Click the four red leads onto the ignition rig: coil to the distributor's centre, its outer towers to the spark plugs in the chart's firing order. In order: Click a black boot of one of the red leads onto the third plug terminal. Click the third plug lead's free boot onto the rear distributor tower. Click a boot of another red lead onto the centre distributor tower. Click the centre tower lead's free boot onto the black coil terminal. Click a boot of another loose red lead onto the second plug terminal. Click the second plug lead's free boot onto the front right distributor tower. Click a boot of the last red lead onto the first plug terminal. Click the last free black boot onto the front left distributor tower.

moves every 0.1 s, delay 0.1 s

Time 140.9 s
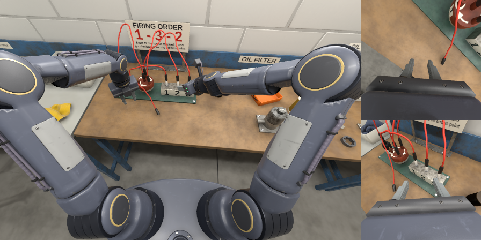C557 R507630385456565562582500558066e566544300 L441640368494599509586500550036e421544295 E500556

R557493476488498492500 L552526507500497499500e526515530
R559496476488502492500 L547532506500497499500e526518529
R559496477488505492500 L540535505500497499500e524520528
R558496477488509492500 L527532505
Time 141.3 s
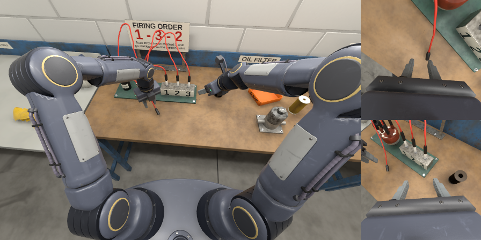C557 R529628377462577551581501559066e562535285 L460650371495600508584500554036e432550307 E500556

R558496477488512492500 L517526504500499500500
R559496477487516493500 L507518503
R559495477487519494500 L501510502
R557495477487521494500 L499504500
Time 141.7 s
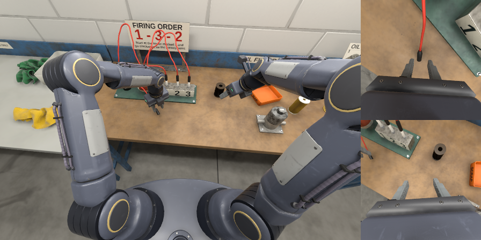C557 R556627366480589540591502541066e561532277 L469662373495600507583501556036e439557315 E500556

R555496478488522495500e492499500
R555495479488524497500
R551496480488525498500
R544496483489522498500
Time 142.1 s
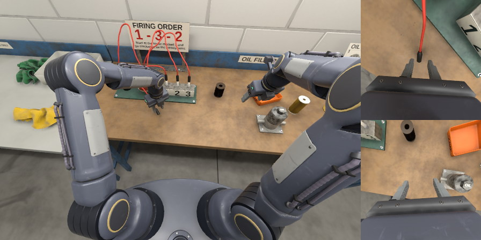C557 R577625358494595529599502514066e560531275 L469663373495600507583500556036e439557316 E500556

R536497485491518499500
R525497489494513500500
R516498493496509500500
R507499496
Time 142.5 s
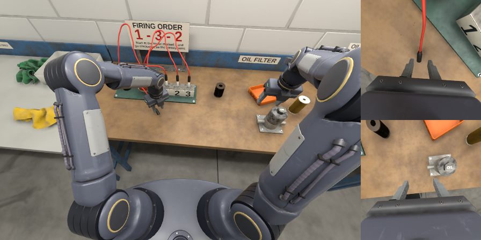C557 R593624351502599516599501485066e558532279 L469663373495600507583500556036e439557316 E500556

L499500499
R500499499500500499500
hold
hold
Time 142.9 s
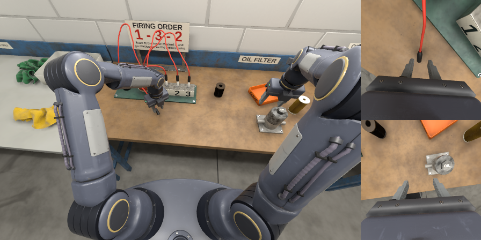C557 R594624351503599515598500483066e558532280 L469663373495600507583500556036e439557316 E500556

R499499499
hold
R498499499
hold
R498499499
hold
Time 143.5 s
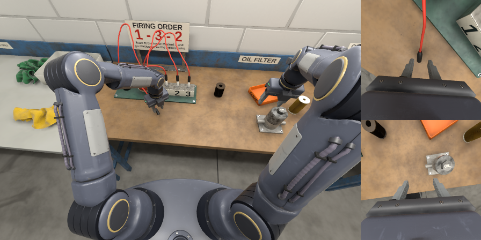C557 R594624351503599515599500483066e558532280 L469663373495600507583500556036e439557316 E500556

hold
hold
L498504500499500499500
L495509501
L494515503499501498500
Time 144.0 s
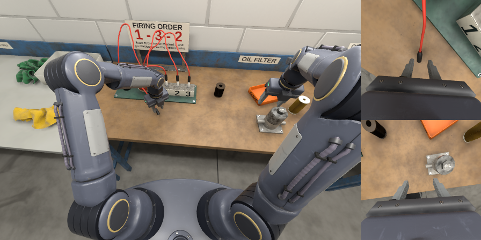C557 R594624351503599515599500483066e558532280 L468664374495600507583500556036e438558316 E500556

L495517504
L496514502499500499500
L498507501
L499503500
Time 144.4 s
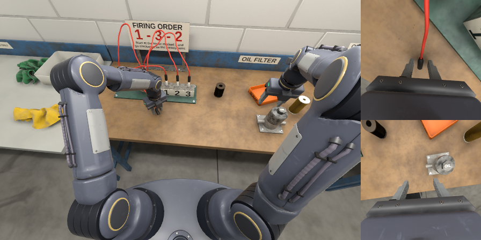C557 R594624351503599515599500483066e558532280 L466670375497600505583500555036e437562319 E500556

hold
hold
L500499499500500500464
hold
hold
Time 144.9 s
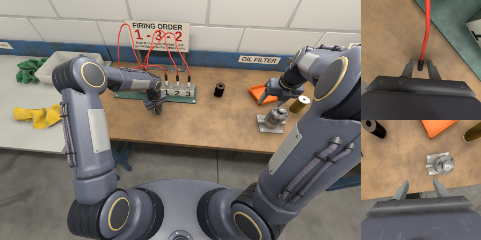C557 R594624351503599515599500483066e558532280 L466671375497600505583500555036e437563320 E500556

hold
hold
hold
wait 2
L499495499
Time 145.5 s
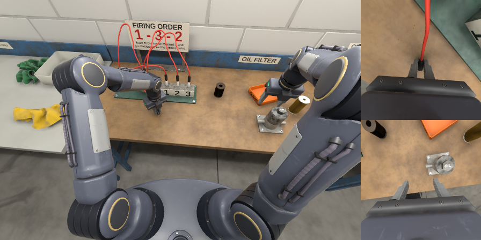C557 R594624351503599515599500483066e558532280 L466671375497600505583500555014e437563320 E500556

L499491499501501500500
L499485499502503501500
L499481500503506502500
L497478500504512502500
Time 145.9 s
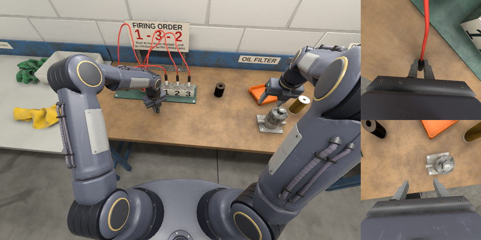C557 R594624351503599515599500483066e558532280 L466667375496600507585499553014e437561318 E500556

L495477501507517503500
L494476502509520504500
L494476503510522504500
L494475503511523503500
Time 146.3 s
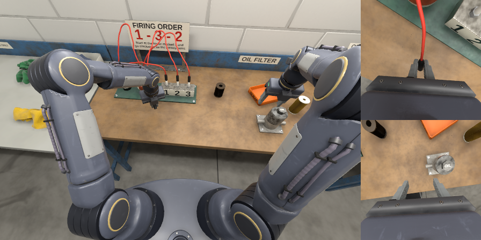C557 R594624351503599515599500483066e558532280 L464657376495598519596499529014e435554312 E500556

L493476503512522501500
L491475504513522501500
L489475506514521500500
L485476509515520499500
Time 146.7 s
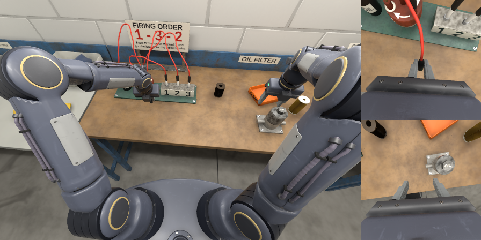C557 R594624351503599515599500483066e558532280 L461648378501594535600499500014e428547303 E500556

L480477514517518497500
L474478519519514496500
L469478523521510495500
L468480526522503495500
